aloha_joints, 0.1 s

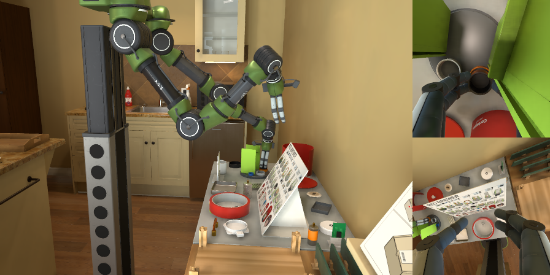R joints 7 31 107 53 -109 122, 626 -178 442, 23 14 -96, -17 -97 -18, 46, tips 0 -32 145, 12 31 146, -12 31 146. L joints 17 44 18 -46 -57 -93, 617 462 55, -10 0 -100, 15 99 -1, 33, tips 0 25 145, 12 -26 147, -12 -25 146. Torso joints 797. Base. Camera 485 -1459 656, -10 97 -23, 99 11 1
[0.302, 0.766, 0.313, -0.805, -0.990, -1.626, 0.26, 0.000, 0.025, 0.145, 0.012, -0.026, 0.147, -0.012, -0.025, 0.146, 0.119, 0.540, 1.871, 0.933, -1.908, 2.131, 0.37, 0.000, -0.032, 0.145, 0.012, 0.031, 0.146, -0.012, 0.031, 0.146, 0.797, 0.000, 0.000, 0.000]

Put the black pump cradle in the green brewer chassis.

[0.303, 0.776, 0.285, -0.813, -0.978, -1.611, 0.15, 0.000, 0.011, 0.141, 0.012, -0.011, 0.143, -0.012, -0.013, 0.143, 0.119, 0.539, 1.872, 0.934, -1.909, 2.132, 0.37, 0.000, -0.033, 0.146, 0.012, 0.031, 0.147, -0.012, 0.031, 0.147, 0.798, 0.000, 0.000, 0.000]
